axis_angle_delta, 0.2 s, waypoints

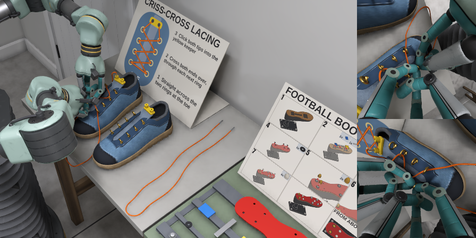R 454 23 85, 43 53 -73, -68 -34 -65, 7, tips 0 24 112, 5 2 145, -5 2 145. L 469 35 91, -23 -27 -94, -83 -45 33, 11, tips 0 -28 102, 6 -2 144, -6 -3 144. Base. Camera 423 -1027 1000, 22 68 -70, 95 -31 0

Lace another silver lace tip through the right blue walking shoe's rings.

right position: 0.0 0.0 0.1; rotation: 0.44 -0.89 0.15 0.1; gripper: 0.0; thumb: 0.0 0.0 -0.1; index: -0.5 0.0 -0.5; middle: 0.6 0.0 -0.5
left position: -0.1 0.0 0.0; gripper: 1.1; thumb: 0.0 0.0 -0.1; index: -1.2 0.5 -0.6; middle: 1.2 0.6 -0.5
base: 0.0 0.0 0.0
